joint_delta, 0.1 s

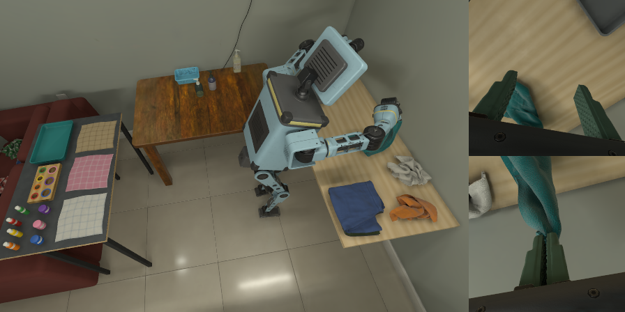R joints 113 4 -99 57 66 -64 61, 715 -29 1030, 60 -1 -80, 1 100 0, 3. L joints 116 48 -68 103 102 -115 4, 452 263 1173, 0 0 -100, 81 59 0, 68. Torso joints 464. Base. Camera -370 -883 2207, 5 55 -83, 99 -15 -4

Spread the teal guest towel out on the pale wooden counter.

R478484498457488526484497 B500500500
